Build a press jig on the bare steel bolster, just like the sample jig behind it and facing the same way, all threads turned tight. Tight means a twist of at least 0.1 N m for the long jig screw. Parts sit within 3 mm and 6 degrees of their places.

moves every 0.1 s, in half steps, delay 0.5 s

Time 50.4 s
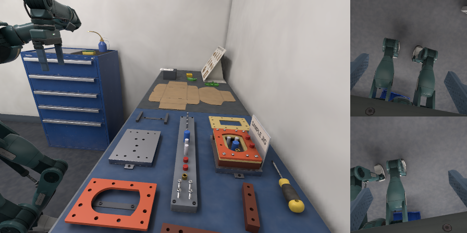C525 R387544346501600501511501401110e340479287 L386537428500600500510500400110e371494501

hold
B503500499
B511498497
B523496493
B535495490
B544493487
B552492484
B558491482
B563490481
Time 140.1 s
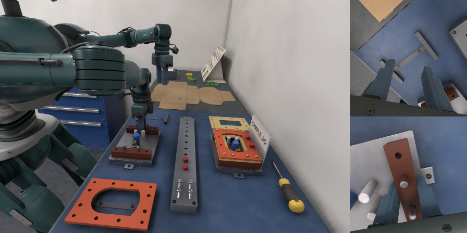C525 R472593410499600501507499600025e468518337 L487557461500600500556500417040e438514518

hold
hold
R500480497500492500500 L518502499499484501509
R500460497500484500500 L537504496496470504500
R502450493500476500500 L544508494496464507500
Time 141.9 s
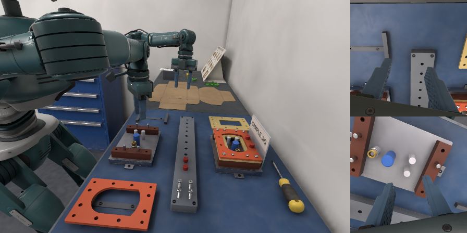C525 R473569397500600501447499585040e465507322 L512561458496599486597500474049e451515508

R503482451500464500500 L548514496493462498500
R502484449497464500500e479492460 L548514496494462497500
R503486448497464500500 L547514497494464497500
R503488448500464500500 L547514497493464496500
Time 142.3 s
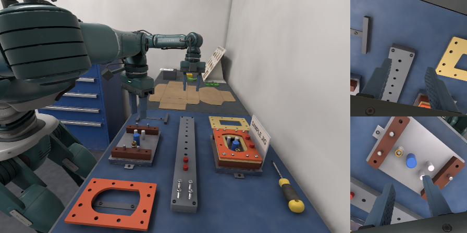C525 R474564386500600501426499567040e462505312 L522563457500598480600500502049e455516504

R503488448501464501500 L547514495493464496500
R503490448500464500500 L547514497493462496500
R503490448500464500500 L547516497493462496500
R503492448499464501500 L547518497495464494500
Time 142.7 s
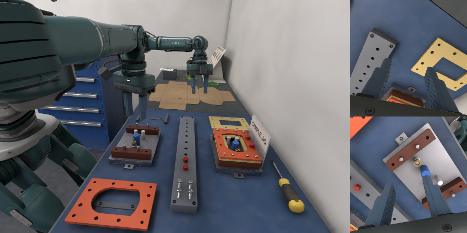C525 R475560375500600500411500545040e457505303 L532566456507597476596500529049e459517499

R503492448499464501500 L547518497495464494500
R503494448500464500500 L545520499495462494500
R503494448500464500500 L544522500496462493500
R505496446500464500500 L544524500496462493500
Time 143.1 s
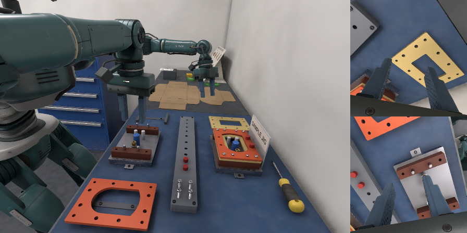C525 R476558364501600501402500519040e451506293 L543569455516595474584500555049e462519495

R505496446500464500500 L542526499496464493500
R503498445500464500500 L541528500497464494500
R503498448500464500500e466500475 L537528501496464493500
R503498448500464500500 L534532501497462491500
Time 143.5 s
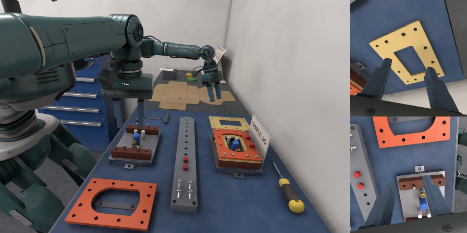C525 R476556352500600501400500492040e445508285 L553573455527593476565501576049e465521489

R503500448499464499500 L528536501499462493500
R505502446497464500500 L525538501499464493500
R505504446499464501500 L518538502500466492500
R505506449500464500500 L508536503499470493500
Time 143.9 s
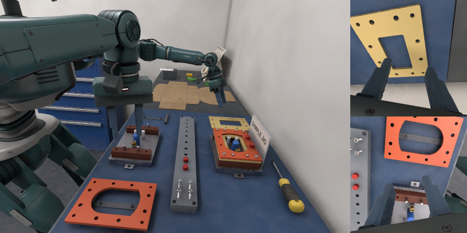C525 R477555340500600501406501465040e437510277 L562579454536592483542501591049e468524482

R502512455500468500500 L504520502499482496500
R501514466500474500500
R502510482500484500500
R500504494
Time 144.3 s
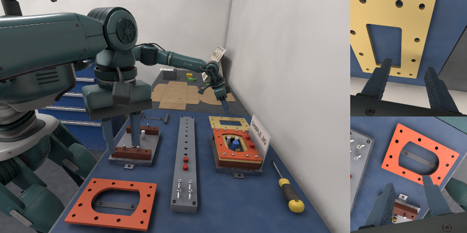C525 R478555328500600500419500441040e430511272 L568587455544589493515501599049e471528476

hold
R500500500
L500500500
hold
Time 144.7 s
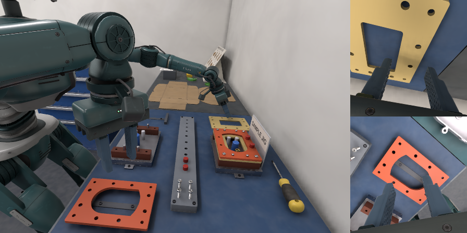C525 R479558319500600501434501425040e424514269 L569591455547588497503501600049e471530475

hold
R503500500
hold
R500500500
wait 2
L501516501
L503528500
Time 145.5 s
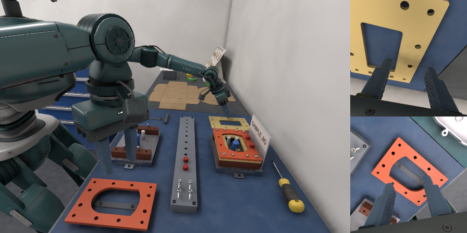C525 R479558319501600500435501424040e423514269 L569591455547588497504501600049e471530475

L501526499501502499500
L500514500
L499510501500500500500
L501508501
hold
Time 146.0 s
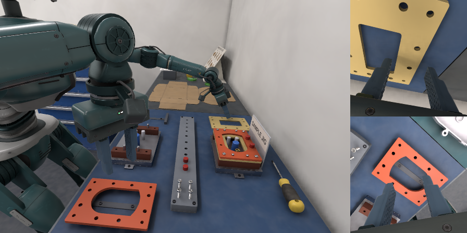C525 R479558319501600500435501424040e423514269 L569593455547588497504501600049e471530474

hold
hold
L500500500500500500460
L500500500500500500460
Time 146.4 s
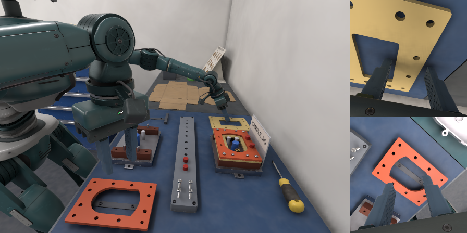C525 R479558319501600500435501424040e423514269 L569596455547588497504501600049e471533473

L500500500500500500460
L500500500500500500464
hold
hold
hold
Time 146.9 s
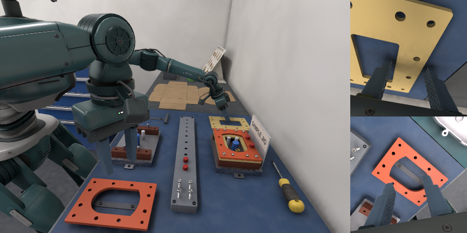C525 R479558319500600500435501424040e423514269 L569597455547588497504501600044e471533472

hold
L499478499500504500500
L495456494500510500500
L479438484500522500500
L462436468500530500500
L448444456500534500500
L438456448499536501500e477468554
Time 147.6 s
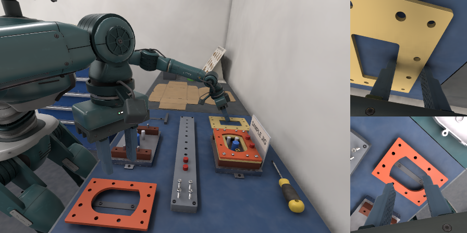C525 R479558319500600500435501424040e423514269 L569597455547588497504501600036e471533472

L433468445499538501500
L428474441499538501500
L427480442499536501500
L427482442499536501500
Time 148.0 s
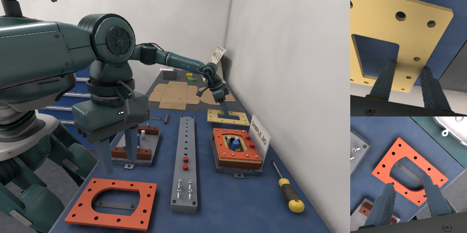C525 R479558319500600500435501424040e423514269 L565585452547588491519500598036e469527482

L426486441499538501500
L424490439499538501500
L426492441500536500500
L426494441500536500500
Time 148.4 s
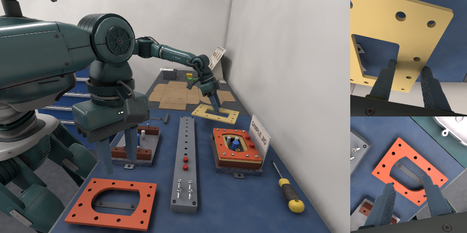C525 R479558319500600500435501424040e423514269 L550578440543588479545500589036e464521492

L427496442499536501500
L423498441500538503500
L424498442500538503500e504498496
L424500442499536501500e507498493
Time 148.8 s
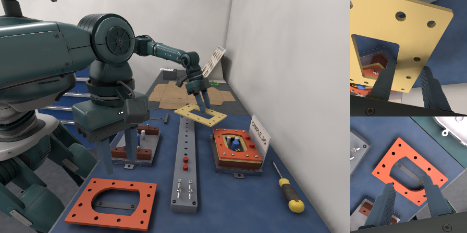C525 R479558319500600500435501424040e423514269 L534574428535588468568500574036e460520497

R500500500 L424504442499536501500e509502492
L424506445500536500500e510504485
L424504445500536500500e513504479
L424506445499536501500e516502474
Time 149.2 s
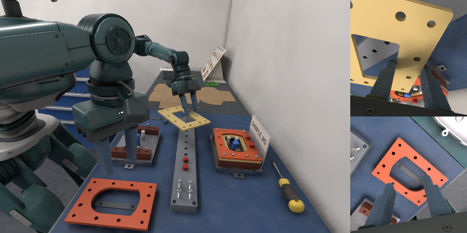C525 R479558319500600500435501424040e423514269 L518573415525588460585499552036e460521498

L430510448499534501500e515506475
L435514454500532500500
L450516464500526500500
L467516476500518500500
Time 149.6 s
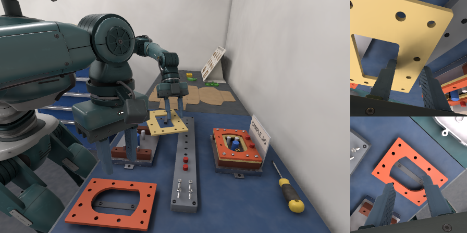C525 R479558319500600500435501424040e423514268 L502574403513588455596499527036e461521496

L482510489
L494502497500502503500
hold
hold
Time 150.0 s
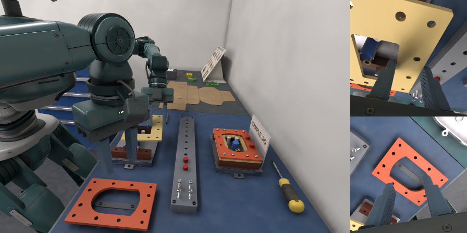C525 R479558319500600500435501424040e423514269 L486576392501588453600499501036e465522490

L500508500
L500516500
L500516500
L500510500
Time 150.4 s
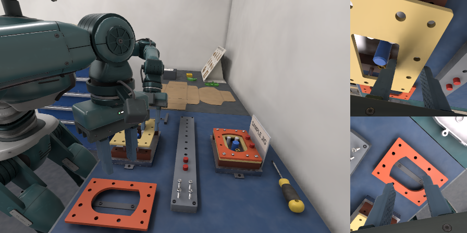C525 R479558319500600500435501424040e423514269 L481579389497588453600500493036e466523488

L500512500
L500516500
L500520500
L500518500
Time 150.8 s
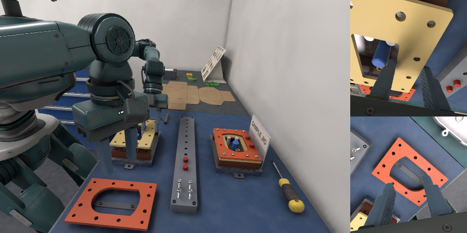C525 R479558319500600500435501424040e423514269 L481580389497588453600500493036e466524488

L500510500
hold
hold
L500504500500500500510
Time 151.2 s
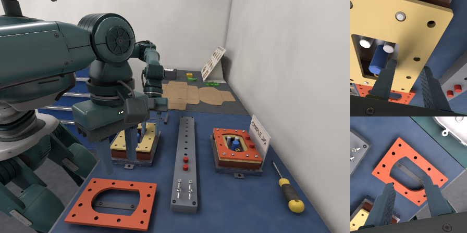C525 R479558319500600500435501424040e423514269 L481583389497588453600500493036e466526487

L500504500500500500506
hold
hold
L499500501
hold
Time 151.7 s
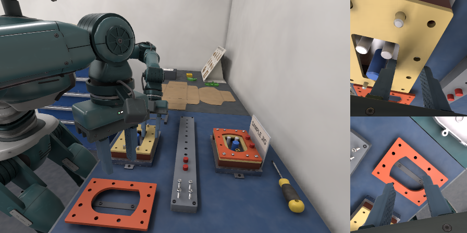C525 R479558319501600500435501424040e423514269 L482585388497588453600500493036e466527487

hold
hold
R497504508500514500497 L500476500
R494506517500530500500 L501450501501502501500
R494508520500536500500 L501432518507514499500
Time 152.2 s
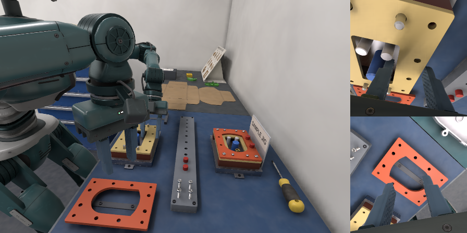C525 R479558319500600500435501424040e423514268 L481586389497588453600500493042e466527487

R495508518500538500500 L500424538514526498500
R494510520500538500500 L502428561517532498500
R492510518500536500500 L504442578519534496500
R492510518500536500500 L505454591517534495500
R495510518500536500500 L505460596517534495500e472472540
